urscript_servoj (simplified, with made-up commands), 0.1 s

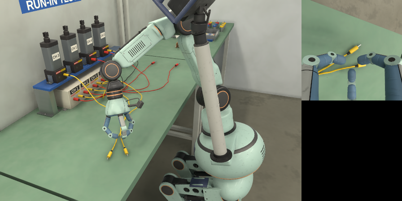R joints -52 8 102 16 59 -32, 236 410 50, -29 30 -91, 30 93 21, 28, tips 0 -22 132, 19 11 133, -19 11 133. Torso joints 30. Base. Camera -189 1077 631, 36 -80 -48, -92 -40 -3
servoj([-0.9052, 0.1361, 1.7883, 0.2712, 1.0259, -0.5533])
rq_move(205)
set_thumb([0.000, -0.022, 0.132])
set_index([0.019, 0.011, 0.133])
set_middle([-0.019, 0.011, 0.133])
set_torso([0.030])
set_base([0.000, 0.000, 0.0000])

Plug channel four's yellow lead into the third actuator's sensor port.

servoj([-0.9240, 0.1456, 1.8163, 0.2801, 0.9850, -0.5484])
rq_move(204)
set_thumb([0.000, -0.022, 0.133])
set_base([0.000, 0.000, -0.0004])
